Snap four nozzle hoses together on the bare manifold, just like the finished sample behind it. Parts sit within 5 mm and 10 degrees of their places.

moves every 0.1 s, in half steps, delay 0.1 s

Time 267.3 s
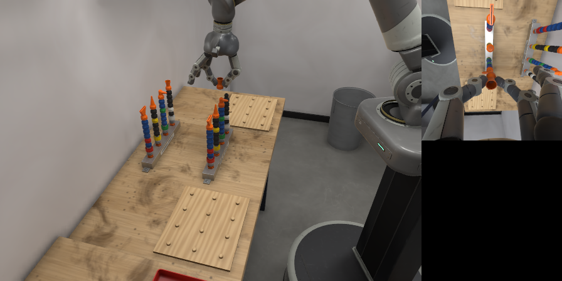C536 R503636520495600502405494530012t500480676i530595676m500515678r470595676e588528476

R527544587500498500500
R521558571
R513558544
R507546517e491512520
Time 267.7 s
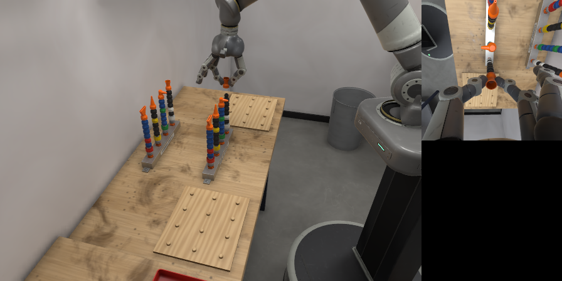C536 R508646537495600501404495529012t500480676i530595676m500515678r470595676e585532485

R503524502
R500506500
hold
hold
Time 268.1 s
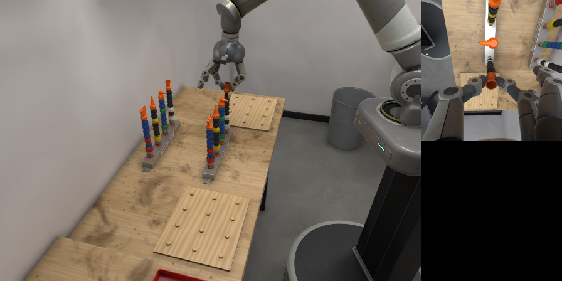C536 R509651539495600501404494529012t500480676i530595676m500515678r470595676e583534488

R499506502
R498514503
R498518503500498500500
R500520500
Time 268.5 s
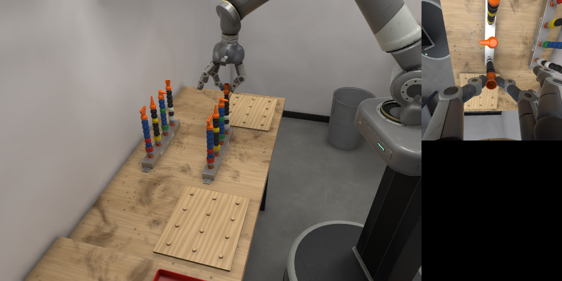C536 R509652539495600502404494529012t500480676i530595676m500515678r470595676e582534489

R501522498
R500520500
R499518502
R500524500
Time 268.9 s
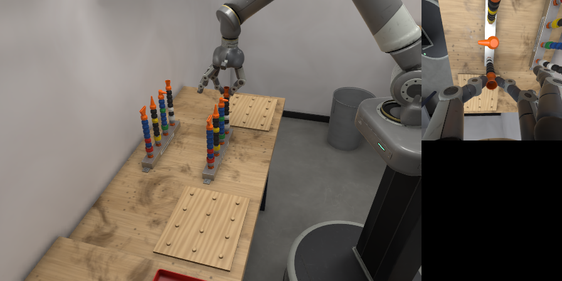C536 R508656539494600502404494528012t500480675i530595676m500516678r470595676e581535490

R500526500t500504499i500503499m500493498r500503499
R501528498i500507497m500492498r500507497
Ri500509496r500509495
Ri500508496r500509495
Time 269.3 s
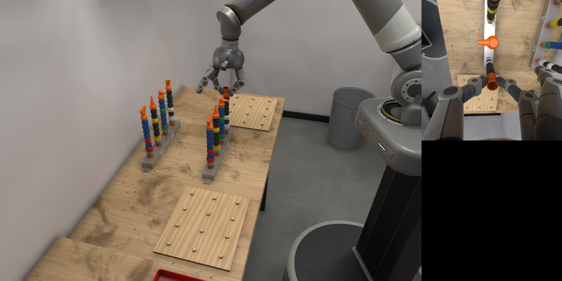C536 R508657539494600502404494528013t500480675i530599674m500517677r470599675e581536490

Ri500506497
hold
R502524501i500503498r500503499
R502514501
R501504498
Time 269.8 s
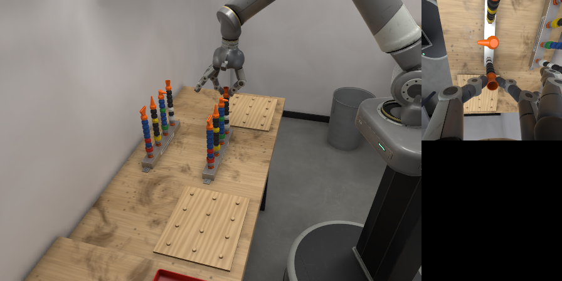C536 R508657539494600502404493528013t500480675i530606671m500517677r470606670e581536490

R500500500
R500496500
R500496500r500501499
hold
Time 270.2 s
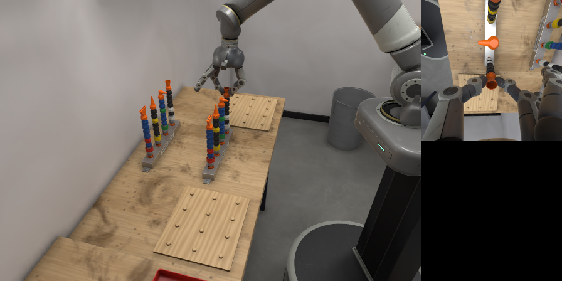C536 R508656539495600501404494528013t500480675i530607670m500516678r470608670e581535489

Rt500506498i500498501m500490496r500499500
Rt500507498i500495503m500489496r500496502
Rt500506498m500491497
R502500501t500502499i500500501m500497499r500501500
R502502501t500499500i500503498m500501500r500503499
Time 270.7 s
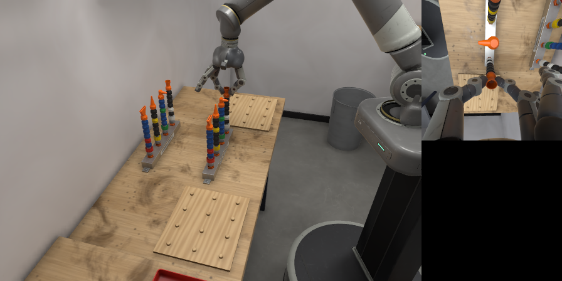C536 R508656539495600501404495528013t500480676i530604672m500516678r470605671e581535489

R500502500t500497500m500502500
Rt500496500m500503500r500501499
Rt500495500m500504500
Rt500486500i500509494m500514499r500508494
